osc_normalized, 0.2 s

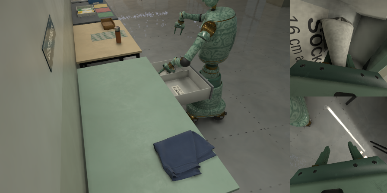R 453 -257 933, 21 0 -98, 96 17 21, 58. L 475 268 687, 66 41 -63, 48 41 77, 28. Base. Camera -85 1933 1791, 32 -71 -63, -92 -39 -3

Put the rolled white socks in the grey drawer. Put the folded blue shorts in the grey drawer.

[0.000, 0.000, 0.000, 0.000, 0.000, 0.000, -0.06, 0.011, 0.011, 0.022, 0.002, 0.009, 0.002, 0.32, 0.000, 0.000, 0.000]
